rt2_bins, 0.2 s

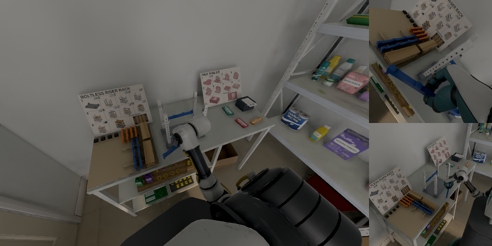R 391 -226 179, -3 -2 -100, 98 18 -4, 7, tips 15 36 124, 23 58 126, 7 58 126, -10 42 56, -22 41 51. Base. Camera 59 -45 712, 60 -37 -71, -53 -85 0

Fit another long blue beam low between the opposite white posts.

0 142 109 128 128 115 108 255 128 128 128 128 128 128 128 128 128 128 128 128 128 128 128 128 128 128
